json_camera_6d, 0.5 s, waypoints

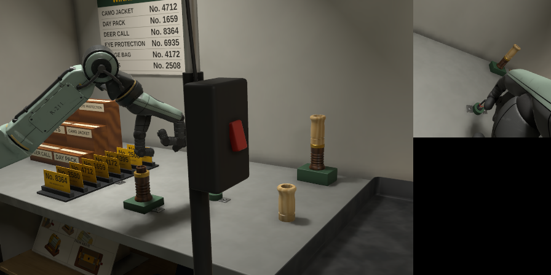R -101 41 1022, 7 96 28, 91 -18 38, 27, tips 22 24 129, 22 89 131, 8 52 87, -13 48 77. Base. Camera 1195, -4 -97 -23
{"arm": {"position": [-0.101, 0.041, 1.022], "rotation": [-0.418, -0.230, 0.879, 0.906, -0.180, 0.383], "gripper": 0.027, "thumb": [0.022, 0.024, 0.129], "index": [0.022, 0.089, 0.131], "middle": [0.008, 0.052, 0.087], "ring": [-0.013, 0.048, 0.077]}, "base": [0.000, 0.000, 0.000]}

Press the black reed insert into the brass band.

{"arm": {"position": [0.023, 0.082, 1.062], "rotation": [-0.745, -0.239, 0.623, 0.666, -0.314, 0.676], "gripper": 0.028, "thumb": [0.022, 0.024, 0.129], "index": [0.022, 0.089, 0.131], "middle": [0.008, 0.052, 0.090], "ring": [-0.013, 0.049, 0.080]}, "base": [0.000, 0.000, 0.000]}
